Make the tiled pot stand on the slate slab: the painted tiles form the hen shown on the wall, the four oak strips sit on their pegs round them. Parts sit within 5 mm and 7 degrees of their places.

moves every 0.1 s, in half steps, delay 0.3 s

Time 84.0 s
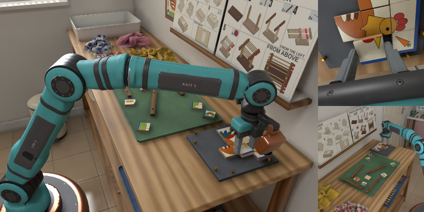C533 R571650411500600500592500539048

hold
hold
R496510499
R496520499500502500500
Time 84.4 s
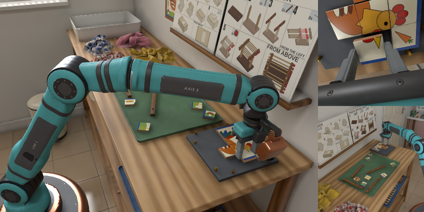C533 R572652410500600500593500537048

R496526500
R497522503
R496514505
hold
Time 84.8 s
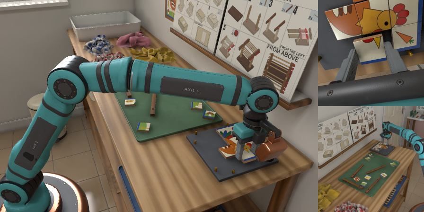C533 R572654409500600500593500536048

hold
R497498501501500498504
hold
hold
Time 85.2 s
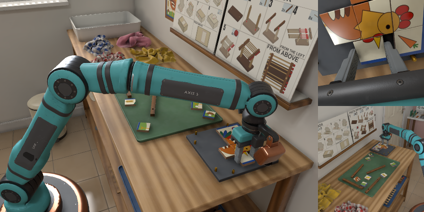C533 R572657410500600500593500536048

R498494499504500491500
R498490499507500481500
R498486499510500474500
R499484502511500472500
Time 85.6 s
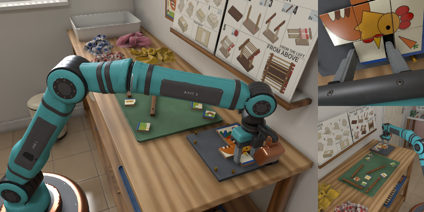C533 R572657410500600500593500536052

R507488505508500479500
R516492508
R520496510
R520498510
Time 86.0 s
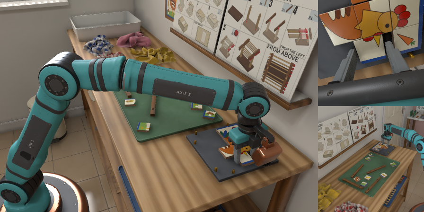C533 R572656410511599505593488536052

R512498507
R507496505
hold
hold
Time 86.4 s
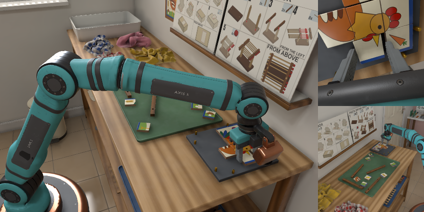C533 R575656411516599506592483535052

hold
hold
R496480499
R493462502
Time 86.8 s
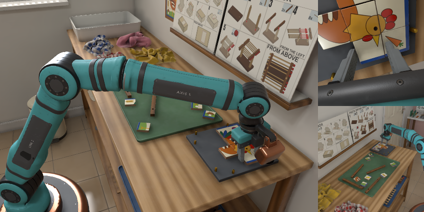C533 R576656412516599506592483535052

R482442512496500505500
R466436532496500511504
R442442568494500517500
R417456599493500519500
R399472624492498521500
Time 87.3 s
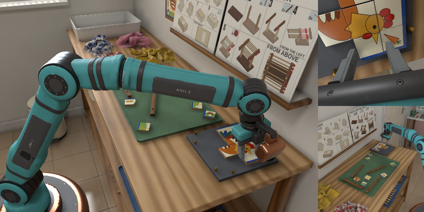C533 R576652412516599506592483535052

R390486636493498519500
R388492639494498515500
R390496639
R390496639
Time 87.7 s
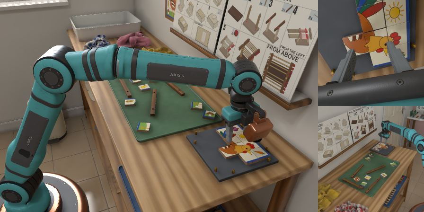C533 R563644428505600502593495536056

R391498640
R393498641
R393498641
R393496641502498501500
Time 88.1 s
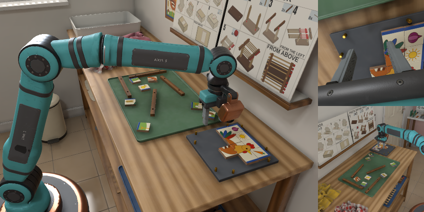C533 R548644447500600499593500537056

R393496641
R393496640
R394498641
R394498640
